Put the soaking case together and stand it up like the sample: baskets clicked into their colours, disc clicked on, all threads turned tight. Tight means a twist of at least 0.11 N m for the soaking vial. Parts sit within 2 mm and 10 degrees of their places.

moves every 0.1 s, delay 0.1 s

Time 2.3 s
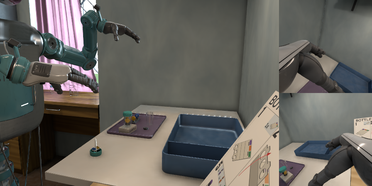C510 R455518404533558575594484471096t515488623i521606624m504606625e365540347 L485476508550559436419504441096t515512623i521394624m504394625e422501571

hold
R500498500e499495497 L500498500
R499492500e498485491 L499492500e501495498
R499484500e497474489 L498485501e502490497
R499479500e496468489 L499479501e501483498
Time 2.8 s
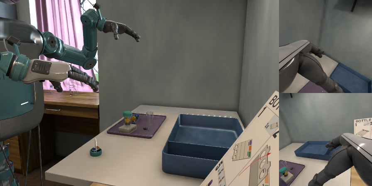C510 R454516404533558575594484471096t515488623i521606624m504606625e365537345 L485473508549559436419504441096t515512623i521394624m504394625e422500571

R500474500e498465490 L499474500e500475500
R500473500e499466492 L499473500500500499500e499473501
R500475500e498469495 L500474500e498474501
R500477500500500499500e496471497 L501478500e498477500
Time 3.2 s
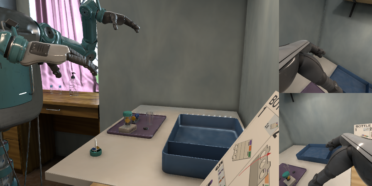C510 R454503404533558575594484471096t515488623i521606624m504606625e364520341 L485461508550559436419504441096t515512623i521394624m504394625e422488571

R500478500e497471497 L500478500e499477500
R500480500500500500500e497473497 L500480500e499479500
R500481500e497475498 L500480500e499480500
R500481500e497475499 L501481500e499481499
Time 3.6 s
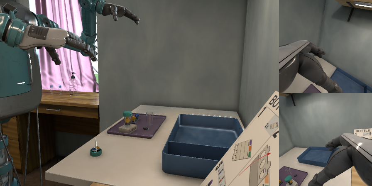C510 R454496404533558575594483471096t515488623i521606624m504606625e363511340 L485454508550559436419504441096t515512623i521394624m504394625e421481571

R500480500e497474499 L501480500e499480499
R500479500e498473498 L500479499e500479499
R501481499e498474498 L500481499500500501500e501481498
R501483499e497475498 L501483500e501485497
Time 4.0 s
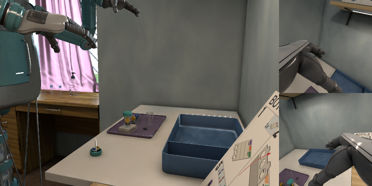C510 R454486404533558575594483471096t515488623i521606624m504606625e362497339 L485444508550559436419504441096t515512623i521394624m504394625e421470571

R501488500e495477499 L501488500e500491495
R500494500e497485498 L501494500e501498495
R500499500500500501500 Le502502497
hold
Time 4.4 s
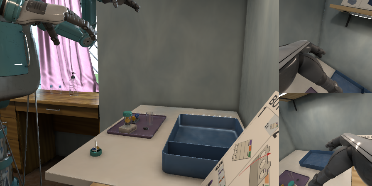C510 R454483404533558575594484471096t515488623i521606624m504606625e360491338 L485441508549559436419504441096t515512623i521394624m504394625e422469569

hold
hold
hold
hold
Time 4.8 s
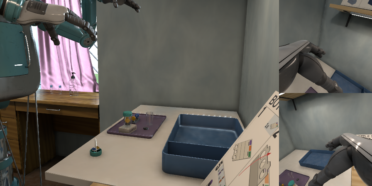C510 R455483404533558575594484471096t515488623i521606624m504606625e361491338 L485441508549559436419504441096t515512623i521394624m504394625e422469569

Li499500500m500513500
Li496500500m500539491
Li495500500m501557468
Li495500500m502548453
Lm502525459
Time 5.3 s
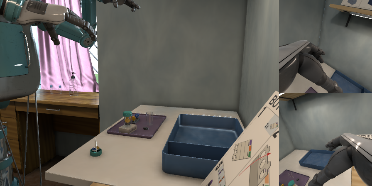C510 R455483404533558575594484471096t515488623i521606624m504606625e361491338 L485441508549559436419504441084t515512623i518394624m504432616e422469569

hold
Lm500501492
hold
hold
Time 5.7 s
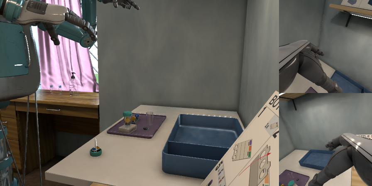C510 R455483404533558575594484471096t515488623i521606624m504606625e361491338 L485441508549559436419504441072t515512623i515395624m506457574e422469569

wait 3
Ri499500500m500490500
Ri497500500m500466493
Ri495500500m501445471
Ri495500500m502450457
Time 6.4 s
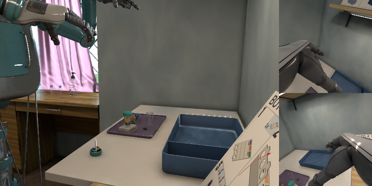C510 R455483404533558575594484471086t515488623i518605624m504572618e361491338 L485441508549559436419504441072t515512623i515395624m506457574e422469569

Rm502471460
Rm501491478
Rm500497492
Rm500500495
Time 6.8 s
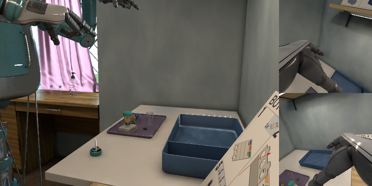C510 R455483404533558575594484471072t515488623i515605624m506544579e361491338 L485441508549559436419504441072t515512623i515395624m506457574e422469569

hold
hold
Rm500500499
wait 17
Re499491493
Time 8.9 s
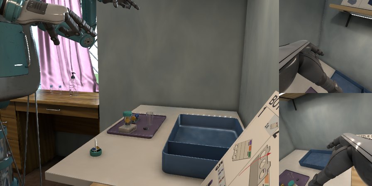C510 R455483404533558575594484471072t515488623i515605624m506544575e361491338 L485441508549559436419504441072t515512623i515395624m506457574e422469569

Re499480487
Re499475484
Re500475485
Re501475486
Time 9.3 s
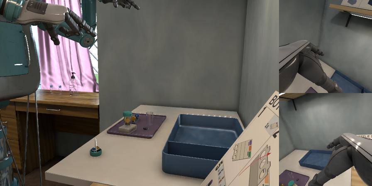C510 R455483404533558575594484471072t515488623i515605624m506544575e361482332 L485441508549559436419504441072t515512623i515395624m506457574e422469569

R499497503505500500500t500505502i500489502e499483491 L500505498500502500500t500495502i500511502
R497493508515500502500t500511502i500484502e497497498 L498515496501505500500t500489502i500516502
R495488512526500505500t500511501i500484501 L496528493501508501500t500488501i500516501
R493482515537499508500t500512500i500489500 L496540490502512501500t500488500i500511500
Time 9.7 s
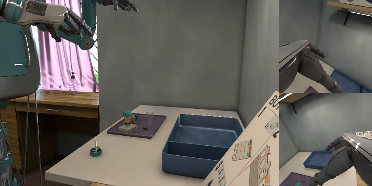C510 R453480408531543585595493468055t515497625i515591626m506544575e360479331 L484447506545560433416504447056t515505625i515409626m506457574e420476567

R493478513544499510500t500510500i500491500 L496547489502514501500i500511500
R493478508546500512500t500511500i500495500 L495549488502515501500i500512500
R494480502546500514500t500505500i500496500 L494549488503515501500t500498498i500511500
R494483497545499516500t500503500 L494549488503515501500t500493500i500505500
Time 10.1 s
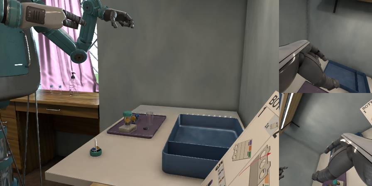C510 R450468412528487595593529476040t515508625i515583626m506544575e355488335 L482467501529563428406504466041t515496624i515423626m506457574e409494561

R496487492544499518500t500503500 L494550487502515501500t500488500i500505500
R498491489544499519500 L495550487502515501500t500488500i500504500
R499495487543498520500t500503500 L495549487502515501500t500490500
R500500485542497521500t500503500i500494500m500500499 L495549487503515501500t500499500i500504500
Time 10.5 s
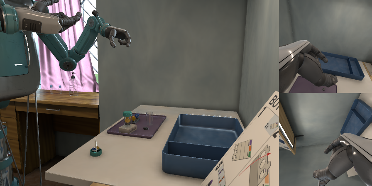C510 R450462406537441572580559508037t515511625i515582626m506544575e350496339 L479488496512565425401503488026t515483624i515427626m506457574e397503557

R500504483542497522500t500501500i500499500 L495549487503515500500t500489498i501515497m500500498
R501508482542497522500t500504500i500496500e487509506 L495549487502515500500t500497500i500501500m501500500
R501513483541496522500t500500499i500503500e487507505 L494549487502515501500t500496500m500500501
R501518484540495523500e486509508 L495549487503515501500
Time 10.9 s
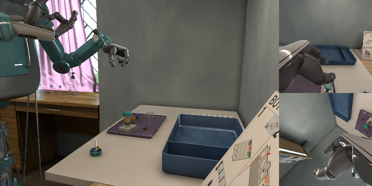C510 R451465397557424531557564551032t515514625i515578626m506544574e344500342 L476509490495568427401503510019t515478624i516432625m506457574e392505555

R500520486541495524500t500498500m500500501e485511511 L495549487503515501500
R499522488541495524500e485511511 L495549487502514501500
R498525490541494524500e485509510 L495544488502513501500
R497528491541494524500e485507509 L496534490502510500500
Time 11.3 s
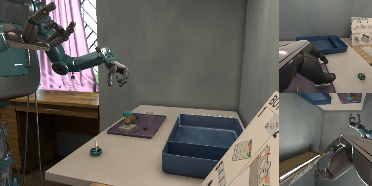C510 R451473391578438498536543583036t515512624i515581626m506544575e339503345 L473528485480570431404501528020t515478624i516429626m506457575e393507553

R496529493540494523500e485506508 L497521494501507500500
R494529495540495523500e485505508 L499509498
R493529496541495523500e485504508
R491529498542496522500e485504508
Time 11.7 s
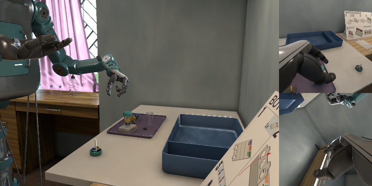C510 R450489387596481478520490597036t515512624i515581626m506544575e331506350 L472535483474570434407500536020t515478624i516429626m506457575e395508551

R490529499542496522500
R489528500542497521500
R489527500542499521500
R488526500542500521500
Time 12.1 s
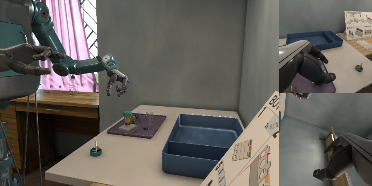C510 R446501387596520482526446580036t515512624i515581626m506544575e326507352 L472535483474570434407500536020t515478624i516429626m506457575e395508551

R487525500543501520500
R487525499543503519500
R486525497542505519500
R486524496542507519500
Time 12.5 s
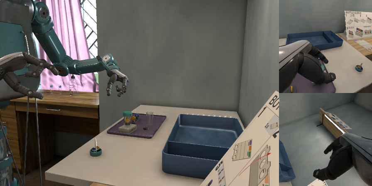C510 R439514388584554507551419528036t515512624i515581626m506544575e317509358 L472535484474570434407500536020t515478624i516429626m506457575e395508551

R486525495542509519500
R486525493542511519500
R484527491541513519500
R483528490540516519500
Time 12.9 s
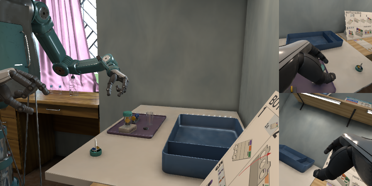C510 R433524386571563530570432478036t515512624i515581626m506544575e312510363 L472535484474570434407500536020t515478624i516429626m506457575e395508551

R482530489539518519500
R480532488538520519500
R480530489533519517500
R483524491525516514500e491502526
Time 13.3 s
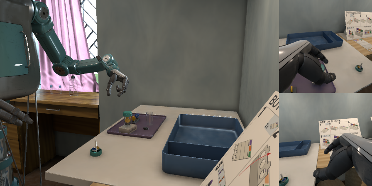C510 R424538382565558549568484429036t515512624i515581626m506544575e303511379 L472535484474570434407500536020t515478624i516429626m506457575e395508551

R489516494515511509500e495501517
R495508497506505504500
hold
hold
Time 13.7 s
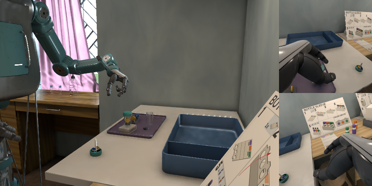C510 R421542380565556551562500421036t515512624i515581626m506544575e302511383 L472535484474570434407500536020t515478624i516429626m506457575e395508551

hold
B501504501
B505514503
B511528505
B516540508
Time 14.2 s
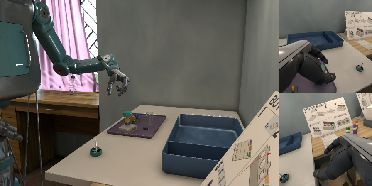C510 R423542383565556551562500422036t515512624i515581626m506544575e307511387 L474535487475571434407500536020t515478624i516429626m506457575e399508556

B519549510
B520552510
B519549510
B516541508
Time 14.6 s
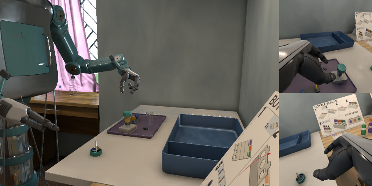C510 R441542403563557553565500424036t515512624i515581626m506544575e325511403 L489535508477570433406500533020t515478624i516429626m506457575e411508575

B511529506
L498499498501500500500 B505514503
hold
hold
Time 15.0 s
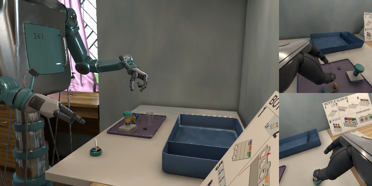C510 R450542414562557554566500425036t515512624i515581626m506544575e331511410 L496535519478571433405500531020t515478624i516429626m506457575e416508583

L500500499
hold
hold
hold
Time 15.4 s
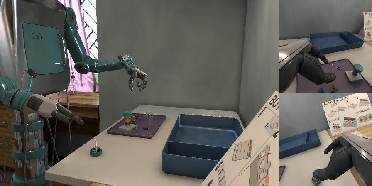C510 R449542413562557554566500425036t515512624i515581626m506544575e331511409 L495535519478571433405500531020t515478624i516429626m506457575e415508582

R500502500 L500502500
R500511500 L500511500
R500521500 L500522499
R500527499 L500527499
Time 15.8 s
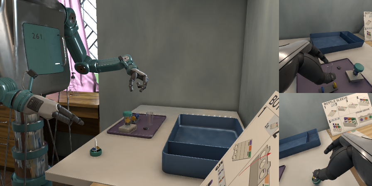C510 R449545413562557554566500425036t515512624i515581626m506544575e331512409 L495538519478571433405500531020t515478624i516429626m506457575e415509581

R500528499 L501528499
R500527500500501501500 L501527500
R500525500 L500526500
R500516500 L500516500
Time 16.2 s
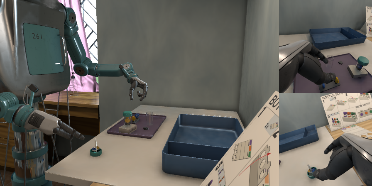C510 R449557413562557554565500424036t515512624i515581626m506544575e334513410 L496550518477571433405500532020t515478624i516429626m506457575e415511577

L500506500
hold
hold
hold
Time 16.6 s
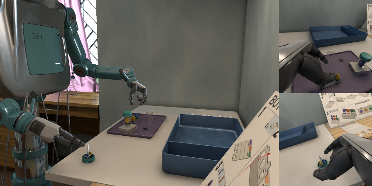C510 R449560413562557554565500424036t515512624i515581626m506544575e334513410 L496553518478571433405500531020t515478624i516429626m506457575e415512576

hold
R501500495500497500500
R502500490500493500500
R503501483500489500500
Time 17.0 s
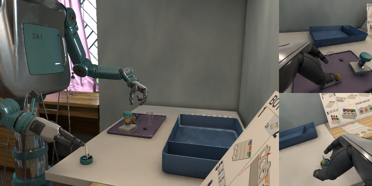C510 R449560412561557555567500426036t515512624i515581626m506544575e335512403 L496553518478571433405500531020t515478624i516429626m506457575e415512577

R504503479500487500500
R505505477500486500500
R504506476500486500500
R503506479500489500500
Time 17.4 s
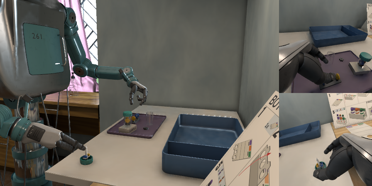C510 R451561404549557566580500440036t515512624i515581626m506544575e346500375 L496553518478571433405500531020t515478624i516429626m506457575e415512576

R501505482500492500500
R500503491 L500500500
R499501496
hold
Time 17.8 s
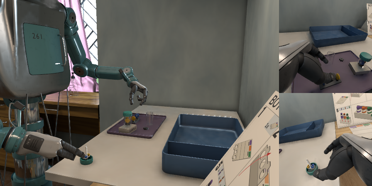C510 R451563398543557570585500448036t515512624i515581626m506544575e353494367 L496553518478571433405500531020t515478624i516429626m506457575e415512576

hold
hold
R505506507500499501500 L499507497
R508512514 L497515493500499500500
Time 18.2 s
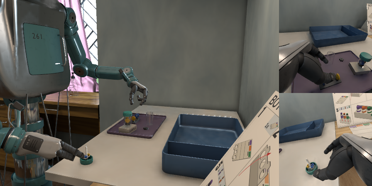C510 R452564399542557570586500448036t515512624i515581626m506544575e354494367 L495554518478571433405500531020t515478624i516429626m506457575e415512576

R511517518500498500500 L495524488500497500500
R512518519 L494528485500496500500
R510516517 L495524486
R507513513499500501500 L497516489
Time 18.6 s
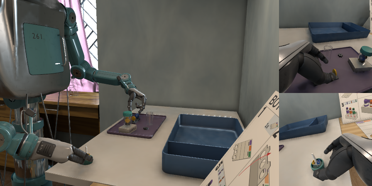C510 R456571406541557571587500450036t515512624i515581626m506544575e360501372 L493564512480571432404500528020t515478624i516429626m506457575e413515570

R505508509 L497512491
R504505506 L498510492
R501503503500500500500 L498508494
L499505495
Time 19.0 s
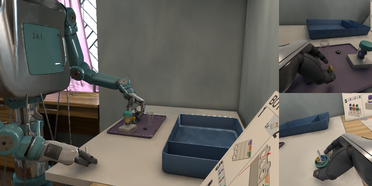C510 R458573409541558571587500450036t515512624i515581626m506544575e361504375 L492568509480571432404500528020t515478624i516429626m506457575e412516567

L499503497
hold
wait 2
Rt500506500i500495500 Lt500495500i500506500
Rt500512500i500489500 Lt500490500
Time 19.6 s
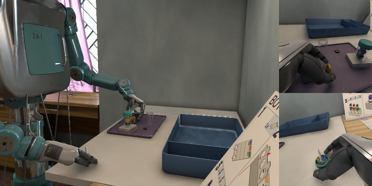C510 R457573409541558571587500450035t515512624i515581626m506544575e361504375 L492569508480571432404500528020t515478624i516429626m506457575e412517567

Rt500505500i500496500m500500499 Lt500495500i500506500
Rt501516497i501485497m500500497 Lt500496500i500505500
Rt500502500i500496500m501500500 Lt500498499i500504499
Rt500499500i499500500m500500501 Lt501487497i502513496m500500498
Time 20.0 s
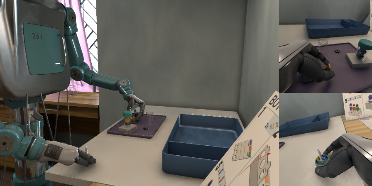C510 R457573409541558571587500450020t516522624i516572625m506544573e361504375 L492569508480571432404500528010t516471624i516436626m506457575e412517567

Rt500510498i501489498m500499500 Lt502477492i504522491m500500497
Rt502524493i503476492m500500497 Lt502475491i504524490
R500499500t502529491i504472490 L500499500t502477491m500500497
R500496500t502525492i503476492m500500497 L501497500t502478492i500522491m500500497
